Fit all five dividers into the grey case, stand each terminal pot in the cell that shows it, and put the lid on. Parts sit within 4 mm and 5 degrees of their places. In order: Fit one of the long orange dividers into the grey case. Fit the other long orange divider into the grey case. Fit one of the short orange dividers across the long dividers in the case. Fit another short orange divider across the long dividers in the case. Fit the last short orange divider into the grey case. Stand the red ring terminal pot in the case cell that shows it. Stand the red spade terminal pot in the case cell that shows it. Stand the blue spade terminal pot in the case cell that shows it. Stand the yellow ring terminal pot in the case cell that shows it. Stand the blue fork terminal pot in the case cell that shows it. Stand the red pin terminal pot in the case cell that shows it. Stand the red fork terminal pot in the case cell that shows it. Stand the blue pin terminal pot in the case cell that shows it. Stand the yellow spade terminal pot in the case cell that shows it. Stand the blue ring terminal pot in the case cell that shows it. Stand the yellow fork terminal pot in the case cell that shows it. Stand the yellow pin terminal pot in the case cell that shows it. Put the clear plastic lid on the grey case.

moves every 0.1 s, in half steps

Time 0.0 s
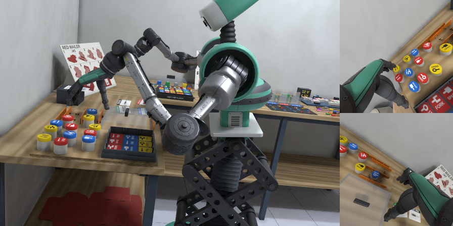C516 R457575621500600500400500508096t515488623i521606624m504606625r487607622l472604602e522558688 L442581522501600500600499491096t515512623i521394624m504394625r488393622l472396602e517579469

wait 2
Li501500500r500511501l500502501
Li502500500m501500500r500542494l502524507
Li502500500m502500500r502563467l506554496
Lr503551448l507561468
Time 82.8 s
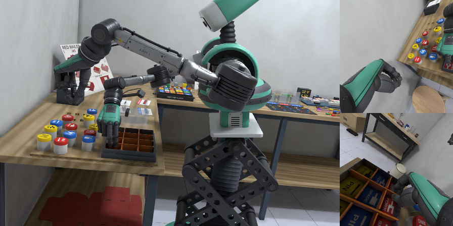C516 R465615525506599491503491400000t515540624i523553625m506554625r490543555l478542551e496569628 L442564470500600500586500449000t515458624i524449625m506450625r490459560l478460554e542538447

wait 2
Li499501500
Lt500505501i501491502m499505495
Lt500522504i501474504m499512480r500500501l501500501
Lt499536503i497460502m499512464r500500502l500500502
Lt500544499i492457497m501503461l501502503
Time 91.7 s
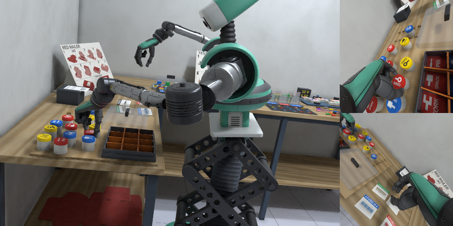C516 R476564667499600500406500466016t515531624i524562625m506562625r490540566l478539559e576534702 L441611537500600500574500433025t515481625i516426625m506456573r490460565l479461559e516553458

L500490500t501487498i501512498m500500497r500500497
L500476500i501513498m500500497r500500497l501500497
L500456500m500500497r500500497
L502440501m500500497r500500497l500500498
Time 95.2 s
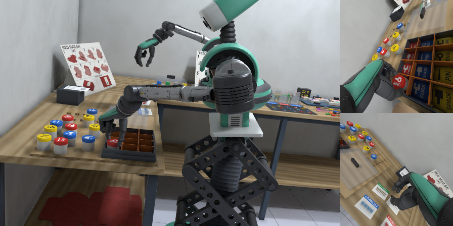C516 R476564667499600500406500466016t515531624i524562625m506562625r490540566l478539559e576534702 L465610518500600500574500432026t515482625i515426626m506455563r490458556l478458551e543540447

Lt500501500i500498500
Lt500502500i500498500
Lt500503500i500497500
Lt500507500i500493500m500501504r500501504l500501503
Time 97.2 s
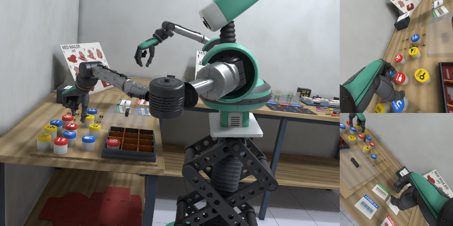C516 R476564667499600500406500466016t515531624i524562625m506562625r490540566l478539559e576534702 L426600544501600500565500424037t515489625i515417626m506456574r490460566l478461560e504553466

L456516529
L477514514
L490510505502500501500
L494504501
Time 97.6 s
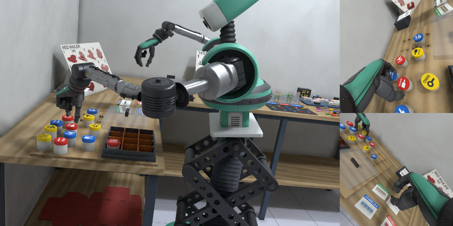C516 R476564667499600500406500466016t515531624i524562625m506562625r490540566l478539559e576534702 L421603547501600500564500423037t515489625i515417626m506456574r490460566l478461560e499555473

hold
hold
hold
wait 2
L501510498
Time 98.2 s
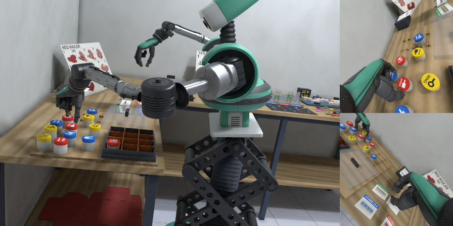C516 R476564667499600500406500466016t515531624i524562625m506562625r490540566l478539559e576534702 L421603547500600500564500423037t515489625i515417626m506456574r490460566l478461560e499556473

L501520498
L500528500
L500530500
L500528500
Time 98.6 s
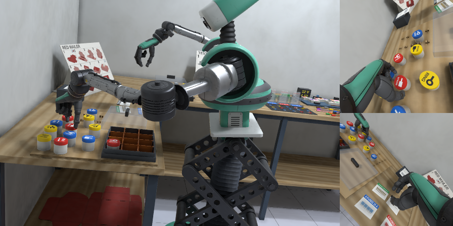C516 R476564667500600500406500466016t515531624i524562625m506562625r490540566l478539559e576534702 L421609547500600500564500423037t515489625i515417626m506456574r490460566l478461560e499558473

L500520500
L500510500
hold
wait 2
Lt500496500i500504500
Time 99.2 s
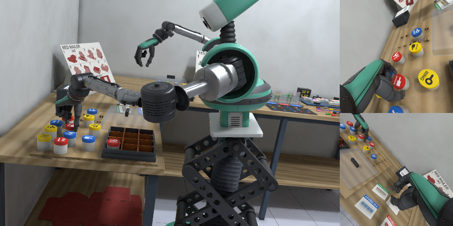C516 R476564667499600500406500466016t515531624i524562625m506562625r490540566l478539559e576534702 L421611547500600500564500423037t515489625i515417626m506456574r490460566l478461560e499559473

hold
Lt500496500i500504500
Lt500496500i500505500
Lt500496500i500506500
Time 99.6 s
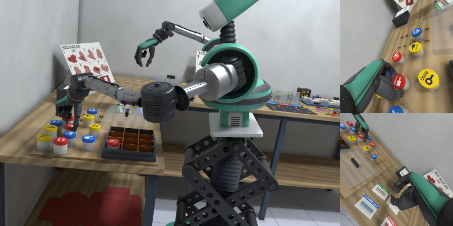C516 R476564667499600500406500466016t515531624i524562625m506562625r490540566l478539559e576534702 L421611547500600500564500423029t515483625i515423626m506456574r490460566l478461560e499559473

Lt500496500i500506500
Lt500496500i500501500
Lt500496499i500505499
Lt500492498i501509498m500500498r500499498l501499498
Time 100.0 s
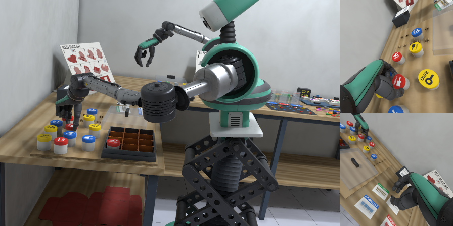C516 R476564667499600500406500466016t515531624i524562625m506562625r490540566l478539559e576534702 L421611547500600500564500423026t515482625i515425626m506456574r490460566l478461560e499559473

Lt501489498i502514497m500500497r500500497
L502488501i502512498m500500497r500500497l501500497
L502470501t500488498i501512498m500500497r500500497l501500498e498482496
L514446500m500500497r500500497l500500498
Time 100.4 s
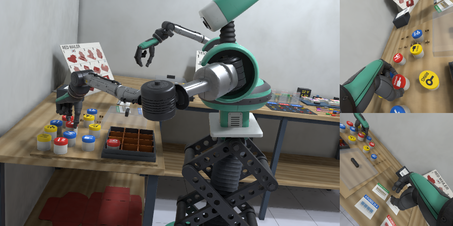C516 R476564667500600500406500466016t515531624i524562625m506562625r490540566l478539559e576534702 L421607547500600500564500423025t515482624i515427625m506456570r490460562l479460556e499557473

L539426499m500500497r500500497l500500498
L568426498
L593442500t501488498m500500497r500499497l500499498
L607464500500500500500
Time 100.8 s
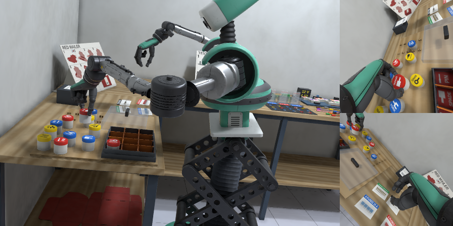C516 R476564667500600500406500466016t515531624i524562625m506562625r490540566l478539559e576534702 L436594547500600500564501424025t515482624i515427625m506456567r490460559l479460554e505552465

L615482498m500500497r500499497l500499498
L611496498498498499500
L603510499m500499498r500499498l500499498
L581518500
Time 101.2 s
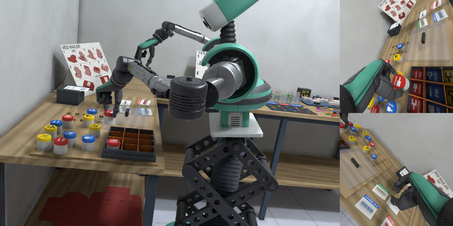C516 R476564667500600500406500466016t515531624i524562625m506562625r490540566l478539559e576534702 L458594547499600500565500424025t515482624i515427625m506456564r490459557l478459552e517549456

L549522501
L523518501m500499499r499498499
L512512500
L506506499
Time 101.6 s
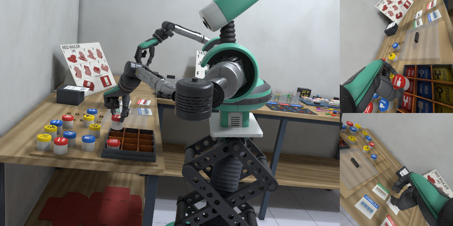C516 R476564667500600500406500466016t515531624i524562625m506562625r490540566l478539559e576534702 L464597547500600500565500424026t515482624i515427625m506455563r490457556l478458551e521549454

hold
hold
hold
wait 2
L499508502
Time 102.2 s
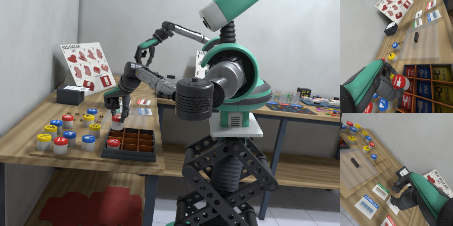C516 R476564667499600500406500466016t515531624i524562625m506562625r490540566l478539559e576534702 L464597547500600500565500424026t515482624i515427625m506454563r490457556l478458551e521549454

L497518501e497498501
L497532501
L498538499
L502540501
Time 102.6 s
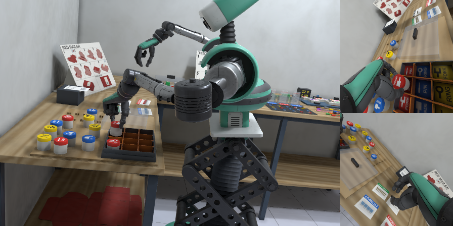C516 R476564667500600500406500466016t515531624i524562625m506562625r490540566l478539559e576534702 L463604547500600500565500424026t515482624i515427625m506454563r490457556l478458551e521550454

L502536501
L500528500
L500520500
L500510500
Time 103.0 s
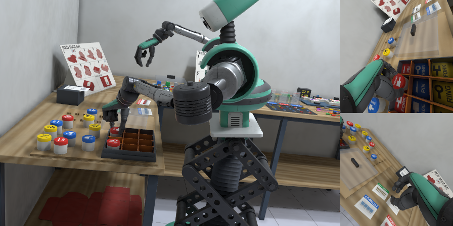C516 R476564667499600500406500466016t515531624i524562625m506562625r490540566l478539559e576534702 L463610547500600500565500424026t515482624i515427625m506454563r490457556l478458551e521552455

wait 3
Lt500494499i501506499
Lt499500500i500501500
Lt500501500i500499500
Lt500501500i500498500
Lt500502500i500498500
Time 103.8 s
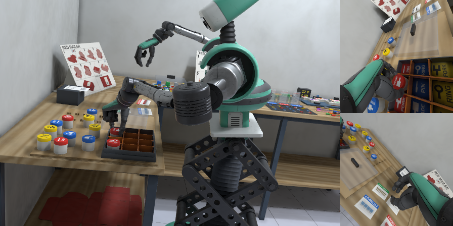C516 R476564667500600500406500466016t515531624i524562625m506562625r490540566l478539559e576534702 L463610547500600500565500424029t515483624i515425625m506454563r490457556l478458551e521552455

Lt500503500i500497500
Lt500506500i500493500m500501504r500502504l501502502
Lt500504500i500494500m500502507l500501503
Lm500502507r500502507l501502506
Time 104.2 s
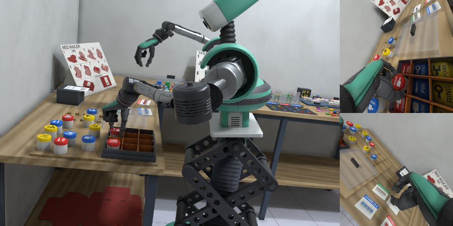C516 R476564667500600500406500466016t515531624i524562625m506562625r490540566l478539559e576534702 L463610547500600500565500424036t515488624i515419625m506456566r490459558l478460553e521552455

Lm500501507
L500492500r500500504l500500503
L500476500r500500502l500500502
L499464497500502500500m500500501r500500502
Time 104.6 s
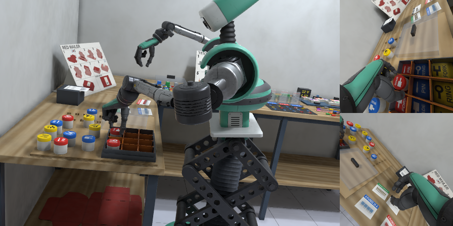C516 R476564667500600500406500466016t515531624i524562625m506562625r490540566l478539559e576534702 L463608547500600500565500424037t515489624i515418625m506457573r490459564l478460558e521551455

L498462496500504500500m500500501r500500502
L491468487500512500500l501500501
L478480474500522500500
L467486462500528500500
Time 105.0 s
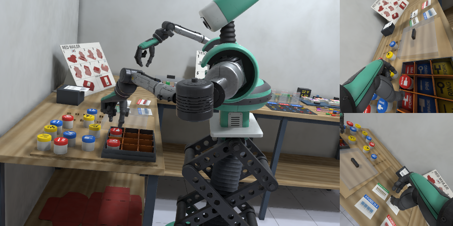C516 R476564667499600500406500466016t515531624i524562625m506562625r490540566l478539559e576534702 L461602544500600500558500419037t515489624i515418625m506457574r490459566l479461559e522549454

L464492456500532500500
L464496453500536500500
L461498454500536500500
L461498454499536502500
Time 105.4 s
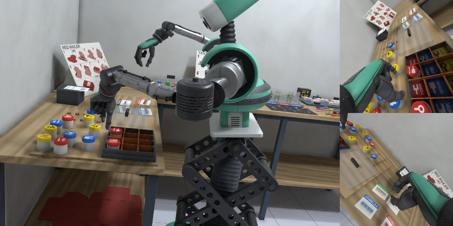C516 R476564667499600500406500466016t515531624i524562625m506562625r490540566l478539559e576534702 L453601535500600500537500407037t515489624i515418625m506457574r490459566l479461559e521549454

L463500455501536503500
L464504456502536501500
L468506461500532500500
L474508469499524502500
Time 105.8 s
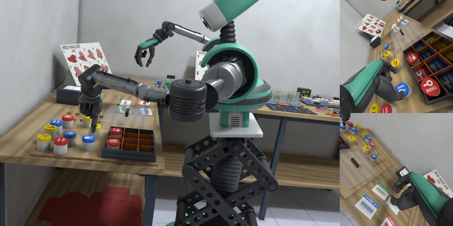C516 R476564667499600500406500466016t515531624i524562625m506562625r490540566l478539559e576534702 L446601526500600501513501401037t515489624i515418625m506457574r490459566l479461559e517551457

L483508482499516502500
L492506490498510499500
L496504495
L499502497500502500500e497492501
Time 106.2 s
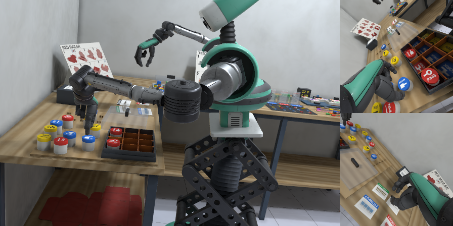C516 R476564667499600500406500466016t515531624i524562625m506562625r490540566l478539559e576534702 L443603523500600500504500400037t515489624i515418625m506457574r490459566l479461559e514552459

hold
hold
hold
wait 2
L500508500
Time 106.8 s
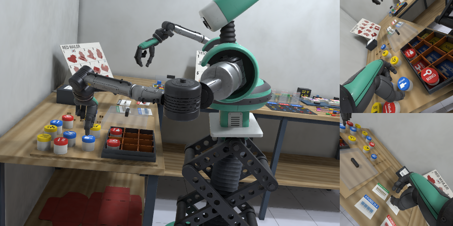C516 R476564667500600500406500466016t515531624i524562625m506562625r490540566l478539559e576534702 L443603523500600501504501400037t515489624i515418625m506457574r490459566l479461559e514551458

L500520500
L500530500
L500532500
L500528500
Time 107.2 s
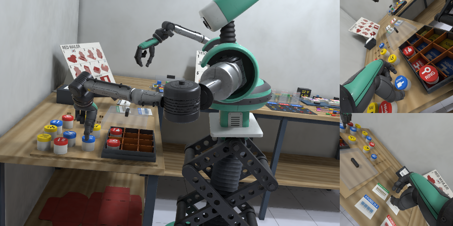C516 R476564667500600500406500466016t515531624i524562625m506562625r490540566l478539559e576534702 L443608523500600501504501400037t515489624i515418625m506457574r490459566l479461559e514553459

L500520500
L502512501
hold
hold
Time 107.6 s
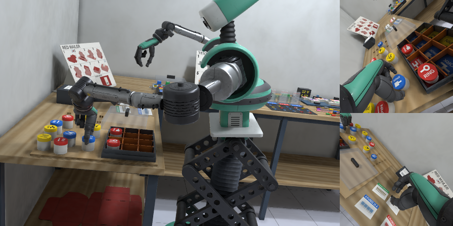C516 R476564667499600500406500466016t515531624i524562625m506562625r490540566l478539559e576534702 L443611523500600501504501400037t515489624i515418625m506457574r490459566l479461559e514554459

hold
Lt500495500i500505500
hold
Lt500495500i500505500
Lt500496500i500505500
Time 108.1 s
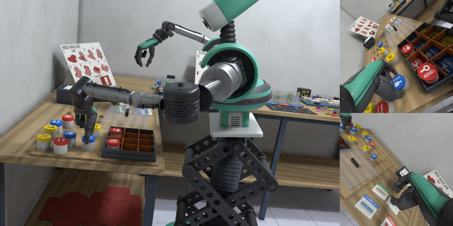C516 R476564667499600500406500466016t515531624i524562625m506562625r490540566l478539559e576534702 L443611523500600501504501400029t515484624i515423625m506457574r490459566l479461559e514554459

Lt500496500i500505500
Lt500496500i500505500
Lt500499500i500502500
Lt501495499i501506499m500500499r500500499l500500499
Lt501490498i502510498m500500497r500500497l500500497
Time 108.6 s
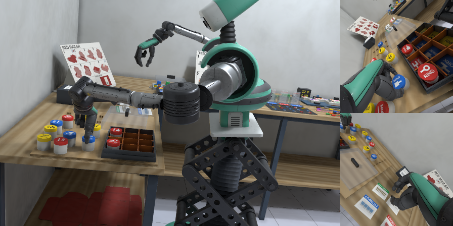C516 R476564667499600500406500466016t515531624i524562625m506562625r490540566l478539559e576534702 L443611523500600501504501400026t515483624i515426626m506457574r490459566l479461559e514554459

Lt501489498i502511498
L500488500t500488498i501512498m500500497r500500497
L500470500499502502500m500500497r500500497l501499498
L512448503499512502500m500500497l501499498
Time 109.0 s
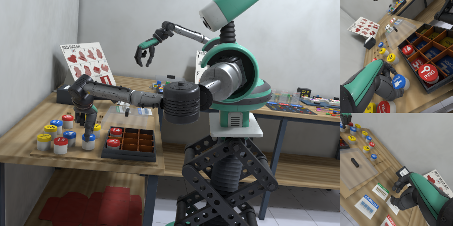C516 R476564667500600500406500466016t515531624i524562625m506562625r490540566l478539559e576534702 L443609523500600500504500400025t515482624i515427625m506457570r490459562l479460556e514553459

L531430511500526500500m500500497r500500497l501499498
L553430517500536500500m500500497l500500498
L574444521500540500500m500500497r500499497l500500498
L588462526498540499500
